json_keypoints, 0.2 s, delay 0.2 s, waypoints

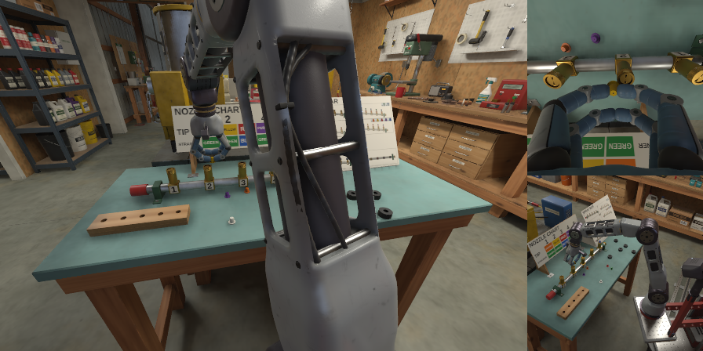R 853 -209 112, 16 -12 -98, 59 81 -1, 7, tips 19 -13 131, 18 10 131, -18 6 130, -18 -6 130. Base. Head -47 27. Camera 312 123 366, 61 -65 -46, -73 -68 0
{"arm": {"points": [833.9, -194.7, 229.6, 844.8, -219.9, 112.1, 860.5, -198.4, 111.9], "thumb": [19.0, -13.1, 130.8], "index": [18.4, 9.6, 131.2], "middle": [-18.4, 5.8, 129.7], "ring": [-18.4, -5.8, 129.9]}, "base": [0.0, 0.0, 0.000], "head": [-0.818, 0.480]}

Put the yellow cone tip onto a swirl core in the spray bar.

{"arm": {"points": [845.0, -182.1, 229.7, 858.3, -204.2, 112.1, 870.1, -188.0, 112.0], "thumb": [18.4, -7.7, 127.7], "index": [20.4, -0.4, 126.0], "middle": [-18.4, -0.9, 126.1], "ring": [-18.4, 1.0, 126.3]}, "base": [-0.1, -0.1, 0.000], "head": [-0.814, 0.481]}
